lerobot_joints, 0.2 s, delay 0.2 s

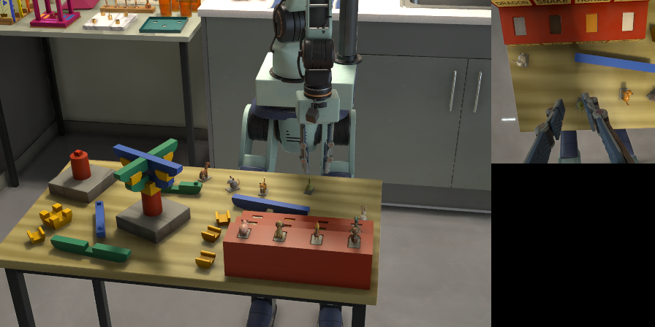R joints -26 21 -12 128 9 31 -6, 388 95 103, 1 0 -100, 22 -97 0, 36. Torso joints 345. Base. Camera 1847 224 927, -85 -18 -49, -19 98 -3
{"j1.pos": -25.9, "j2.pos": 20.9, "j3.pos": -12.5, "j4.pos": 128.2, "j5.pos": 8.6, "j6.pos": 31.2, "j7.pos": -6.0, "grip.pos": 26, "t1.pos": 344.6, "forward.pos": 0.0, "left.pos": 0.0, "turn_left.pos": 0.0}

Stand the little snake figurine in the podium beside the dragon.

{"j1.pos": -29.5, "j2.pos": 21.1, "j3.pos": -17.2, "j4.pos": 135.3, "j5.pos": 14.1, "j6.pos": 25.2, "j7.pos": 12.6, "grip.pos": 26, "t1.pos": 344.6, "forward.pos": -0.1, "left.pos": 0.1, "turn_left.pos": 0.0}
